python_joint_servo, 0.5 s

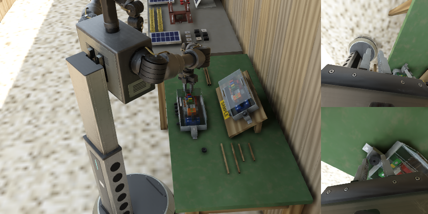R joints 71 -9 -105 56 -70 -9 -39, 512 23 59, 0 0 -100, 26 -97 0, 33. L joints 102 55 -118 129 -71 -6 35, 394 350 232, 0 0 -100, 81 -59 0, 19. Torso joints 922. Base. Camera -591 -1209 1329, 45 62 -65, 78 -62 -5
right.servo_j([1.237, -0.152, -1.828, 0.978, -1.216, -0.165, -0.686])
right.gripper.move(0.033)
left.servo_j([1.788, 0.954, -2.067, 2.248, -1.242, -0.098, 0.613])
left.gripper.move(0.019)
torso.move(0.922)
base.move(0.000, 0.000, 0.000)

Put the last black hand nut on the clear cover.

right.servo_j([1.468, -0.023, -1.859, 1.417, -1.268, -0.065, -0.475])
right.gripper.move(0.039)
left.servo_j([1.789, 0.951, -2.066, 2.251, -1.243, -0.098, 0.619])
